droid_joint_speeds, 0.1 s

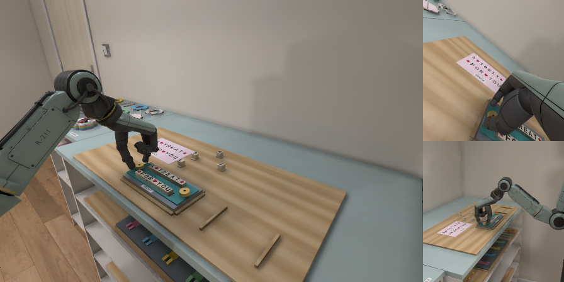R joints -65 4 123 -6 -90 8, 286 440 911, 0 0 -100, 57 82 0, 16, tips 17 30 149, 21 76 150, 7 53 90, -13 48 79. Torso joints 656. Base. Camera 558 -117 1220, -9 91 -40, 100 10 -1

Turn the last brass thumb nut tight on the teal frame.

[-0.06, -0.27, 0.34, -0.03, -0.06, 0.04, 0.94, 0.011, 0.017, -0.001, 0.000, 0.000, 0.000, 0.000, 0.000, 0.000, 0.000, 0.000, 0.000, 0.000, 0.000, 0.000, 0.00]
